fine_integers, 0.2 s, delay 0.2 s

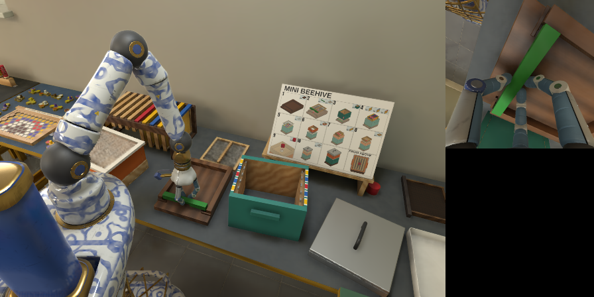R 246 -260 61, -9 1 -100, 92 -37 -9, 20, tips 0 -23 147, 12 10 144, -12 10 144. Base. Camera -493 -387 884, 78 -2 -62, -2 -100 0
24594,-25966,6124,-25504,-17249,1092,2006,0,-2273,14674,1214,1012,14426,-1176,1019,14431,0,0,0

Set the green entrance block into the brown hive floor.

24578,-25981,4731,-25524,-17259,1084,512,0,-1923,14474,1463,812,14426,-1427,819,14432,10,13,1
